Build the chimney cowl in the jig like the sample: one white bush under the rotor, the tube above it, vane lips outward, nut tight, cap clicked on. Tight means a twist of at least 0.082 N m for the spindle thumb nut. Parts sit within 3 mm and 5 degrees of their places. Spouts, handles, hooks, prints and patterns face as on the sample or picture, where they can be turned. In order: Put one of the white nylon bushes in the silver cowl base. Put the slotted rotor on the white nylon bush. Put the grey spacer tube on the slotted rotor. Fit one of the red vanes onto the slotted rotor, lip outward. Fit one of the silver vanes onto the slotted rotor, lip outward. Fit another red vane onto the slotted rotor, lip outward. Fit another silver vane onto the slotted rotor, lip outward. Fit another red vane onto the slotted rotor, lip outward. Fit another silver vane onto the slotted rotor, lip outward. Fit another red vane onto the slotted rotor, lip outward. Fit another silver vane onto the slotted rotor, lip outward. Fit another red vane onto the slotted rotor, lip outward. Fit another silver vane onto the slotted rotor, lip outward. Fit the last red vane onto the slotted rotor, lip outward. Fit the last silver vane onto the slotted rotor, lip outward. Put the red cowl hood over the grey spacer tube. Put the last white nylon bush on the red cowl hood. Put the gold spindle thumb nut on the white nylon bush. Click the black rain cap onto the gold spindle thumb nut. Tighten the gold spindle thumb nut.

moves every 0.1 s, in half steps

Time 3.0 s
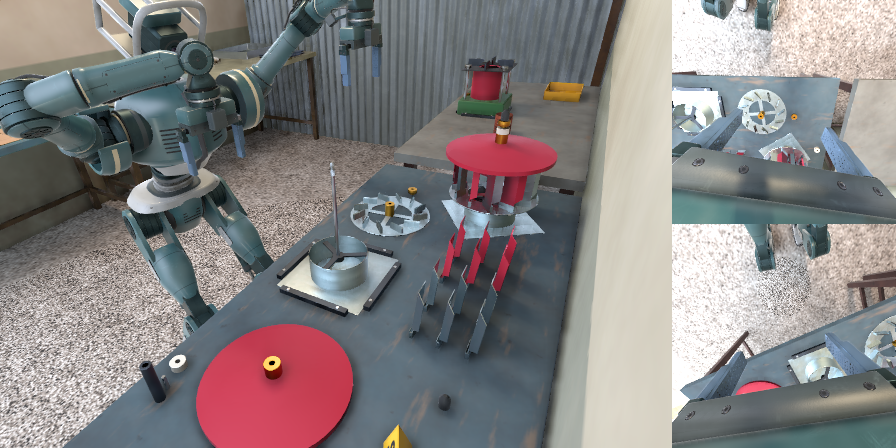C532 R431584453500600500567500574110e363542423 L513561523500600501568500573110e476526585

hold
R500496500 L500496500
R500486500e500486500 L500486500e500486500
R500474500e500472500 L500474500e500472500
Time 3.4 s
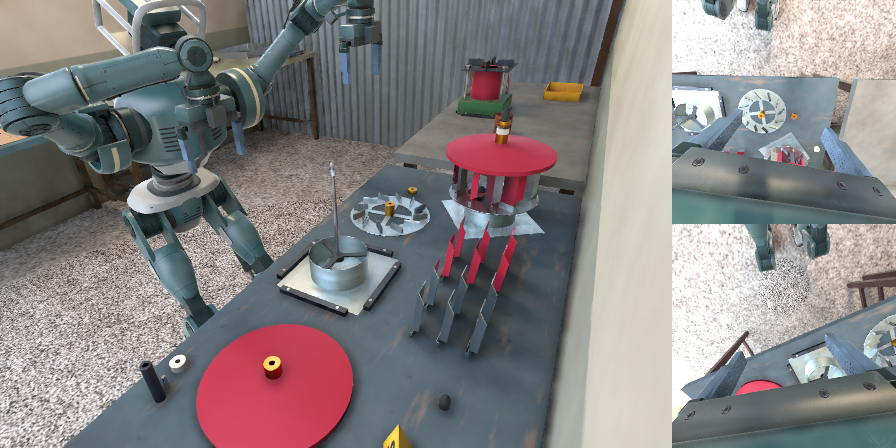C532 R431582453500600500567500574110e363541423 L513559523500600501568500573110e476525585

R500462500e500462500 L500462500e500462500
R500454500e502458501 L500454500e499458497
R500450500e501456503 L500450500e499456497
R500456500e500458500 L500456500e500460500
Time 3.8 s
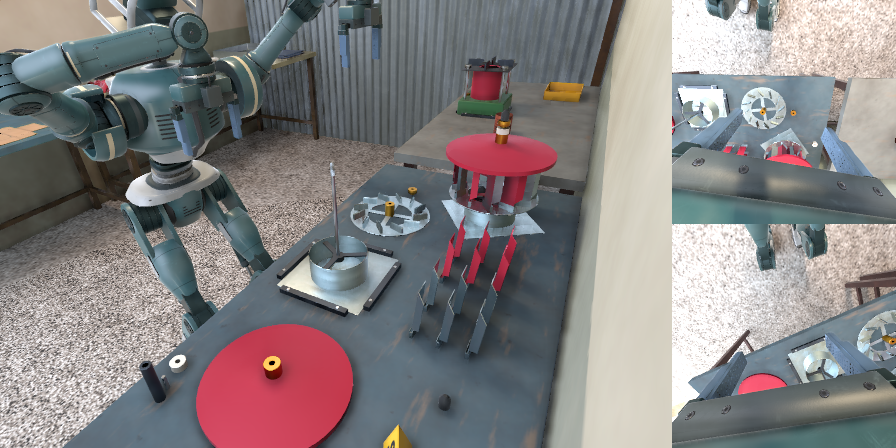C532 R431572453501600500567500574110e363532423 L513549523500600500568500573110e476516585

R500456500e500458500 L500456500e500458500
R500458500e500458500 L500458500e500458500
R500460500e500460500 L500460500e500458500
R500460500e500458500 L500460500e500458500
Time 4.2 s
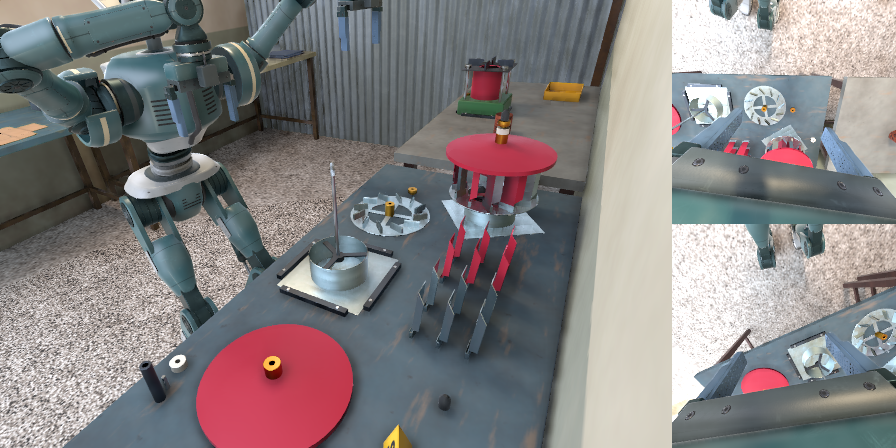C532 R431562453501600500567500574110e363523423 L513539523500600501568500573110e476506585

R500462500e500460500 L500462500e500460500
R500460500e500460500 L500460500e500460500
R500460500e500460500 L500460500e500460500
R500462500e500462500 L500462500e500462500
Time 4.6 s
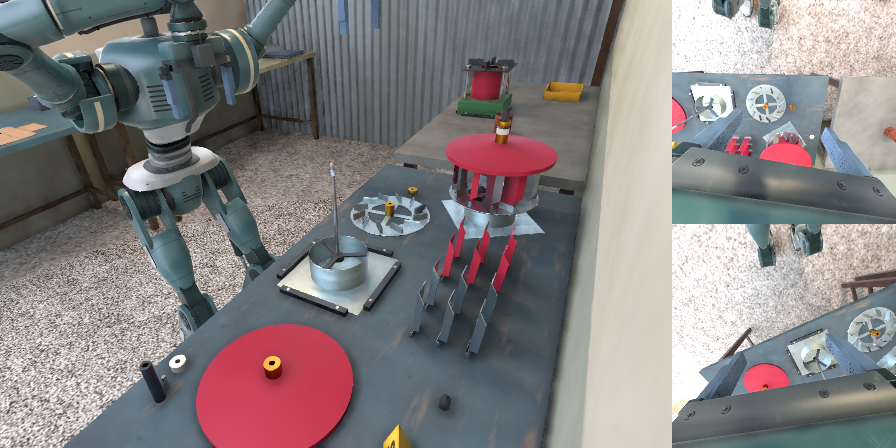C532 R431553453500600500567500574110e363514423 L513530523500600501568500573110e476497585

R500462500e500462500 L500462500e500462500
R500466500e500462500 L500464500e502462501
R500474500e499464497 L500472500e502464505
R500486500e499480497 L500488500e502478505
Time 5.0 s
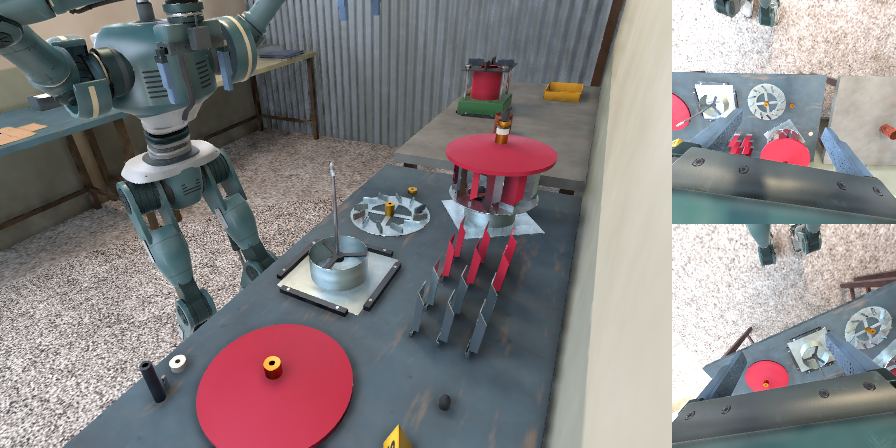C532 R431547453500600500567500574110e363506423 L513523523500600500568500573110e476489585

R500496500
hold
hold
hold
L502500501500500500460
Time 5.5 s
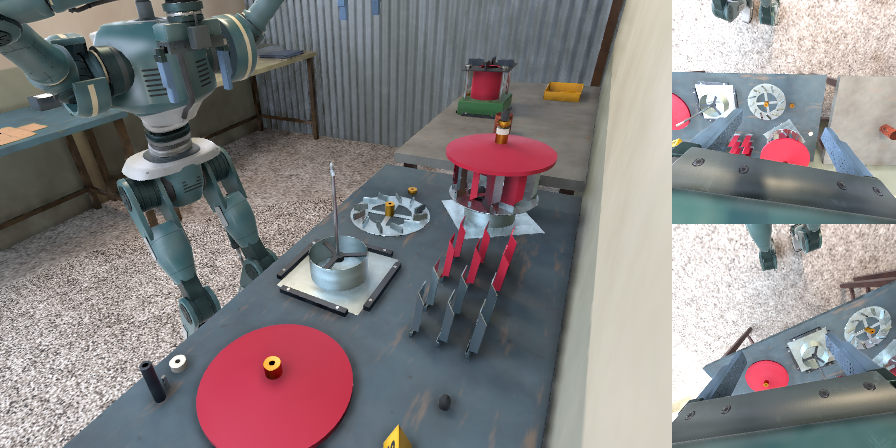C532 R431547453500600500567500574110e363505423 L513524523500600501568500573110e476488586

L509502510501506496460
L522508521503512493460
L540514541504522489461
L560520562507532483500
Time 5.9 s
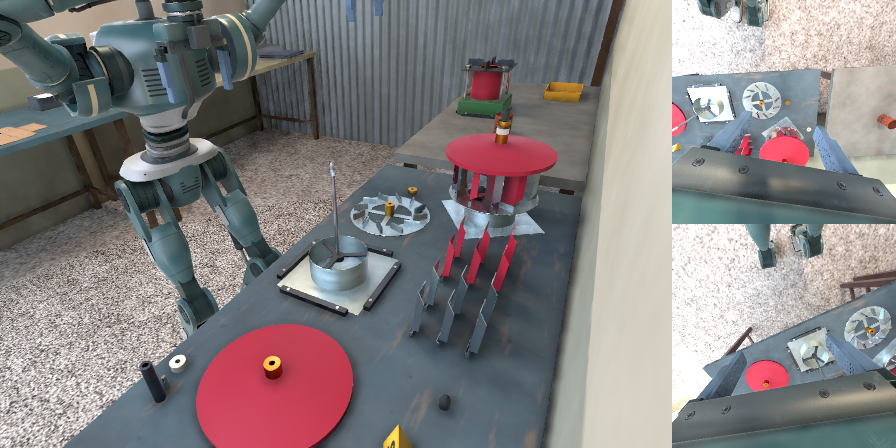C532 R431547453501600500567500574110e363505423 L518525528505600502575495566081e477490589

L580528581511542477500
L592532594515550472500
L598534601521552469500
L604534603525554469500
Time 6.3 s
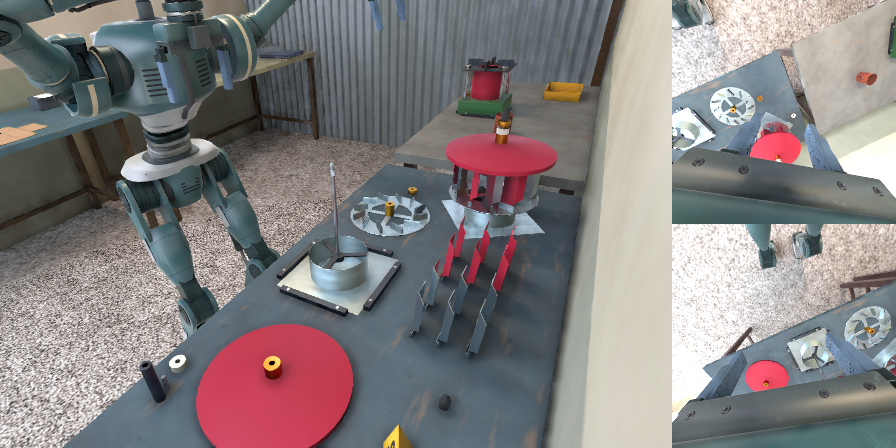C532 R431547453501600500567500574110e363505423 L538532548527596507590472534060e479498602

L604534601527552470500
L604534601529552469500
L604534601533550470500
L605532599536546469500
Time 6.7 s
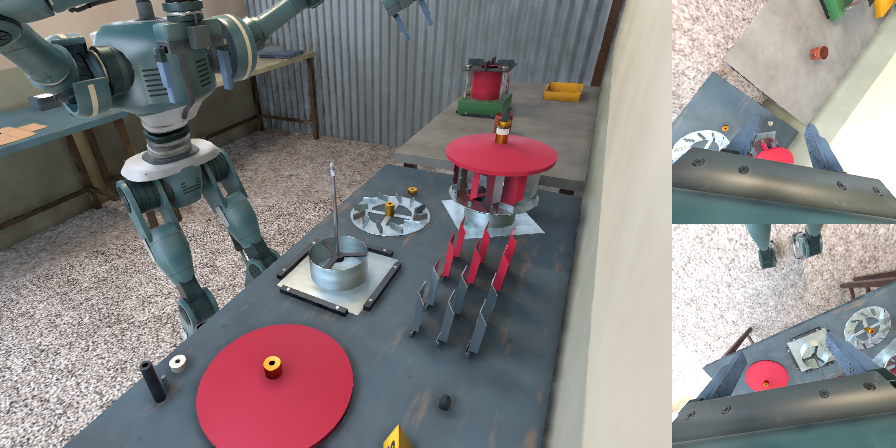C532 R431547453501600500567500574110e363505423 L560540570551585511586450490060e479510614

L608532598538546468500
L608532596541544467500
L611532595544540464500
L613528591545538462500
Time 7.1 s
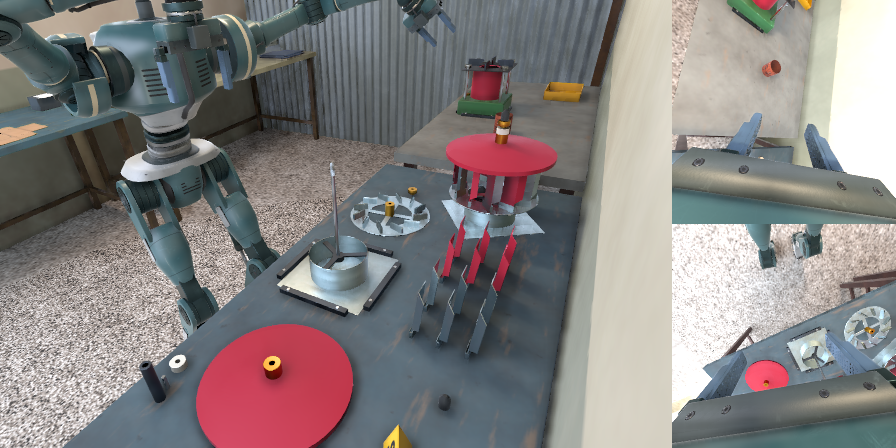C532 R431547453501600500567500574110e363505423 L584547590574566514562441448060e480523621

L611528580542536458500
L606524565536530456500
L588514532526526456500
L572502498516524455500
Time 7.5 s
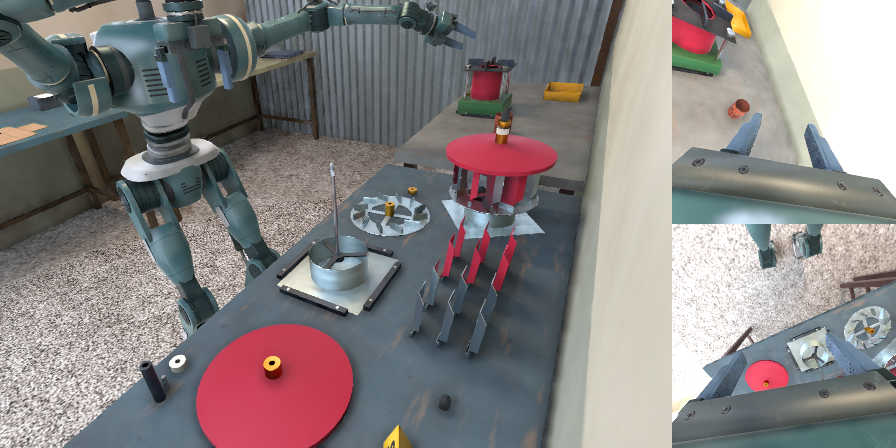C532 R431547453501600500567500574110e363505423 L606553604593537508528445421060e483527618

L551500462519528462500
L535500432532534474500
L520498422545536479500
L508496419556534483500
